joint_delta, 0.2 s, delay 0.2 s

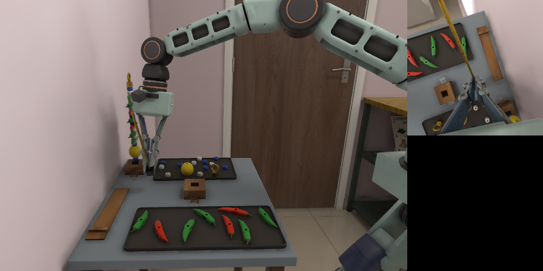R joints 30 56 13 54 1 67 -104, 665 -222 877, 12 16 -98, 98 -16 10, 4. Torso joints 286. Camera 598 501 1170, -10 -95 -30, -99 11 0

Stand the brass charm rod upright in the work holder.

R619512567526594558425496
